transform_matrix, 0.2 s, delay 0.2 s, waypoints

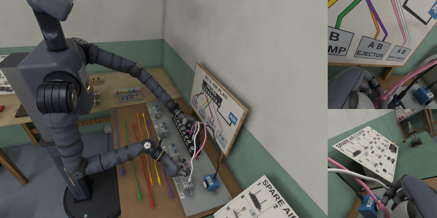R 548 -344 115, 91 -1 -42, -1 -100 0, 1, tips 18 34 106, 19 56 108, 6 45 63, -10 43 56, -22 42 51. L 639 -127 105, -12 -90 -43, -99 13 0, 0, tips 18 -35 106, 19 -56 108, 7 -45 63, -10 -43 56, -22 -42 51. Base. Camera 304 -762 843, 19 75 -63, 98 -21 4
right matrix: 0.420 -0.009 0.908 0.548 -0.007 -1.000 -0.007 -0.344 0.908 -0.004 -0.420 0.115; gripper: 0.001; thumb: 0.018 0.034 0.106; index: 0.019 0.056 0.108; middle: 0.006 0.045 0.063; ring: -0.010 0.043 0.056; little: -0.022 0.042 0.051
left matrix: -0.055 -0.991 -0.119 0.639 -0.422 0.131 -0.897 -0.127 0.905 0.001 -0.426 0.105; gripper: 0.000; thumb: 0.018 -0.035 0.106; index: 0.019 -0.056 0.108; middle: 0.007 -0.045 0.063; ring: -0.010 -0.043 0.056; little: -0.022 -0.042 0.051
base: 0.000 0.000 0.000

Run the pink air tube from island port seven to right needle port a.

right matrix: 0.420 -0.009 0.908 0.548 -0.006 -1.000 -0.007 -0.344 0.908 -0.003 -0.420 0.115; gripper: 0.000; thumb: 0.018 0.044 0.102; index: 0.021 0.046 0.103; middle: 0.006 0.045 0.064; ring: -0.010 0.043 0.057
left matrix: -0.056 -0.991 -0.119 0.639 -0.424 0.132 -0.896 -0.125 0.904 0.000 -0.428 0.094; thumb: 0.022 -0.054 0.096; index: 0.023 -0.038 0.095; middle: 0.007 -0.044 0.064
